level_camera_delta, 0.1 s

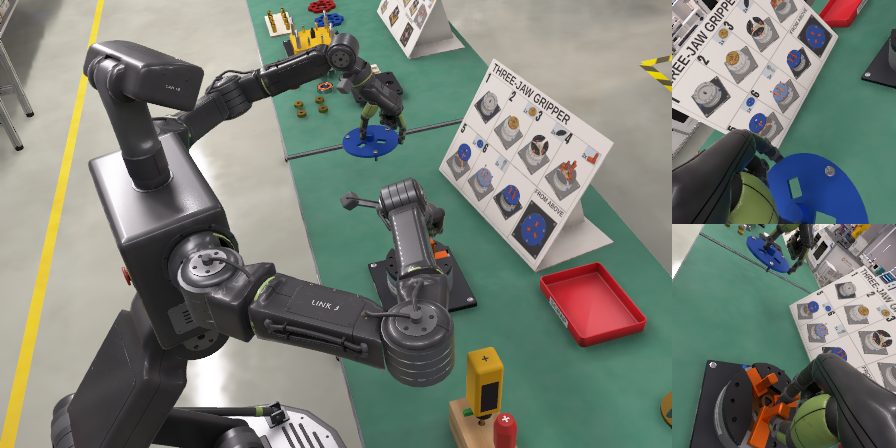R 45 872 978, -1 100 -1, 32 1 95, 2, tips 15 34 124, 16 58 126, 6 44 69, -9 40 61, -20 39 55. L 4 851 1352, -16 99 2, -97 -17 15, 48, tips 15 -4 125, 15 -90 126, 6 -45 63, -10 -43 56, -22 -42 51. Base. Camera 1003, -8 63 77, 99 12 0

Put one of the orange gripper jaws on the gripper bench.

R512484489503507499498t501511496i502488496m500500497r499500497l500500498 L500499500500500500485t501481500i501521499m500500500r500500500l501501500 B500500500
